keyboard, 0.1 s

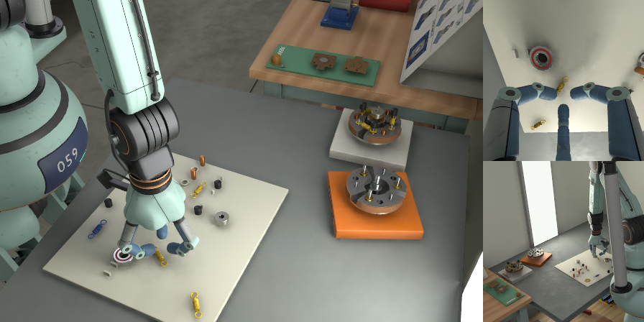R -132 684 551, 0 100 0, 83 0 56, 24, tips 0 -20 132, 17 10 133, -17 10 133. Base. Camera 717, 0 67 74, 100 0 0

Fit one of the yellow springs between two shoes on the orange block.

> f3
